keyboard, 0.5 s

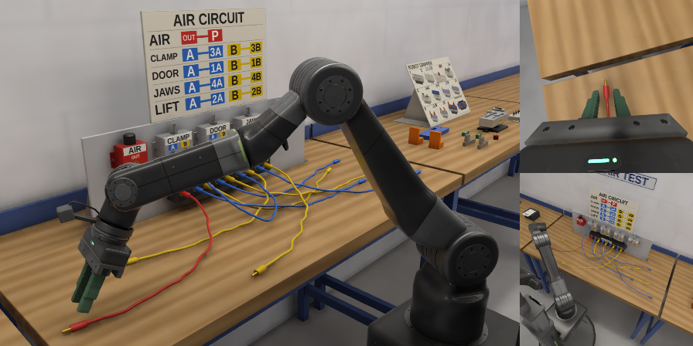R -321 500 735, -41 87 -28, -57 0 82, 26. Base. Camera 555, 0 34 94, 100 1 0

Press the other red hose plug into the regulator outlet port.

> a3 f19 s2 j1
